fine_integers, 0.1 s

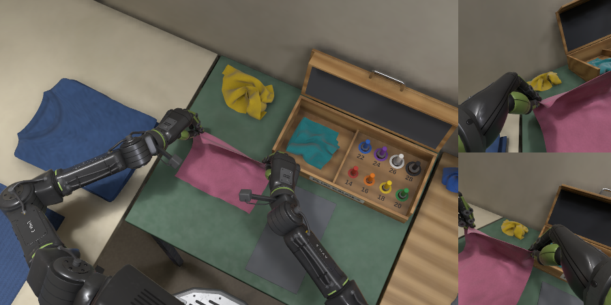R 538 15 959, 24 46 -85, 95 8 31, 0, tips 12 49 123, 22 51 126, 4 53 127, -13 47 122, -27 49 109. L 546 225 948, 33 -32 -89, -94 -4 -34, 0, tips 12 -43 124, 22 -49 125, 3 -52 127, -13 -47 122, -28 -49 109. Base. Camera 84 -174 2371, 29 19 -94, 45 -89 -4
53778,1502,95867,-18935,-22182,-7992,0,1220,4862,12272,2164,5058,12576,414,5318,12700,-1273,4680,12172,-2722,4865,10874,54578,22471,94768,-21247,21712,-7466,0,1156,-4258,12427,2172,-4889,12523,313,-5183,12655,-1278,-4714,12178,-2807,-4883,10905,0,0,0

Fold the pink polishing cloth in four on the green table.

54082,1484,95260,-18907,-22181,-8153,24,1961,7965,10487,1849,2763,11406,488,3995,11986,-1272,4751,12172,-2753,4935,10915,54994,22530,94033,-21244,21636,-7517,0,1962,-7925,10394,1826,-2730,11451,486,-3962,11995,-1277,-4735,12170,-2792,-4965,10902,1,0,0
